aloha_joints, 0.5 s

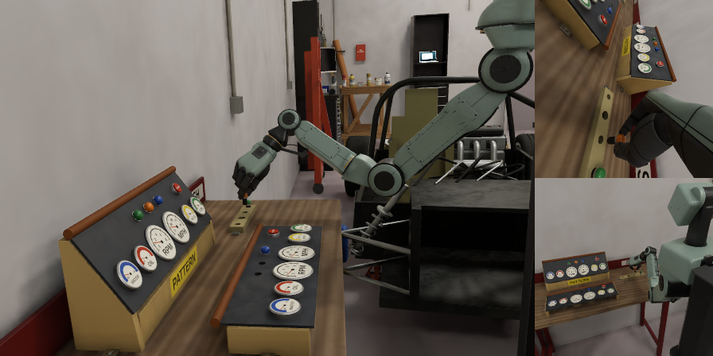R joints 24 39 85 32 -89 -81, 766 -196 82, 41 -28 -87, 56 83 0, 5, tips 19 39 148, 21 72 150, 9 54 76, -14 52 68. Torso joints 571. Base. Camera 629 1192 450, 5 -97 -23, -100 -3 -5
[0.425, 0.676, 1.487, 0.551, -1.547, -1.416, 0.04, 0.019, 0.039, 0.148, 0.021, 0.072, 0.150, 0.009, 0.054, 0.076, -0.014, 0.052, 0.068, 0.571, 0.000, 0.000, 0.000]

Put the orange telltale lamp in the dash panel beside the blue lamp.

[0.369, 0.660, 1.595, 0.520, -1.598, -1.319, 0.00, 0.021, 0.056, 0.144, 0.023, 0.056, 0.145, 0.009, 0.054, 0.076, -0.014, 0.052, 0.068, 0.571, 0.000, 0.000, 0.000]
